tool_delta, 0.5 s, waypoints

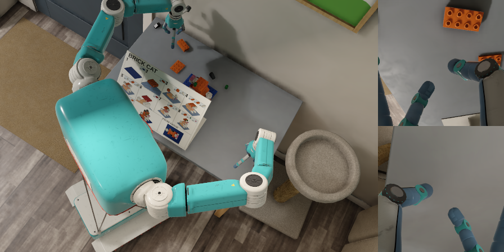R 464 1645 566, 0 100 0, -57 1 82, 29, tips 0 -21 123, 96 0 109, 0 21 123, -96 0 108. L 104 1609 1170, 0 100 0, 100 0 -2, 26, tips 0 20 123, 94 0 110, 0 -20 123, -92 0 112. Base. Camera 1732, 10 92 39, 99 -11 0

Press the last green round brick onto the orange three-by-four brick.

R500499500500500500501t500500500m500500500r500500500 L499501500500500500499t500500499i502500498m500500499r496500497 B479516338
